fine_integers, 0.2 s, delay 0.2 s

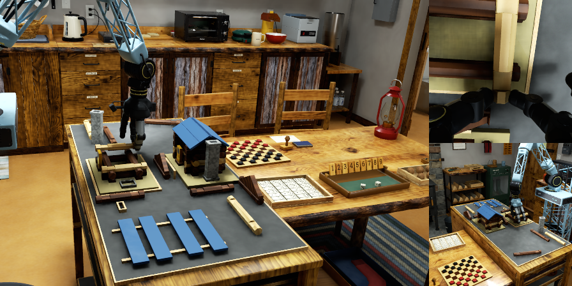R 567 62 955, -4 2 -100, -1 100 2, 17, tips 0 -21 175, 30 94 176, 0 20 177, -30 95 176. Camera 226 -1469 1564, 37 86 -36, 93 -37 7
56721,6216,95485,212,-31011,-308,1715,0,-2077,17482,3034,9412,17635,0,1969,17732,-3034,9498,17648

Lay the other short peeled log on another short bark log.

56729,6108,94977,217,-31007,-303,235,0,127,16484,3034,9399,17638,0,-1631,15930,-3034,9490,17655
